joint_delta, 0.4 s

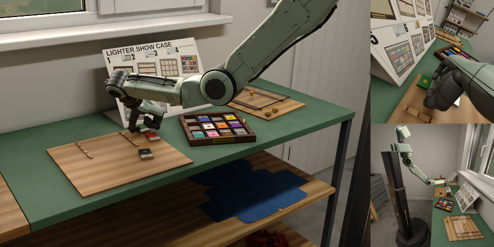R joints 23 34 53 -39 -94 123, 586 -370 16, 17 -20 -97, -78 -63 0, 18, tips 23 30 129, 23 81 131, 8 52 80, -14 49 72. Torso joints 684. Base. Camera 339 965 629, 7 -91 -40, -100 -8 1

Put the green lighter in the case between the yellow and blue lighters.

R513455652494462366485t501519492i503482492m500500497r500501497 B500500500
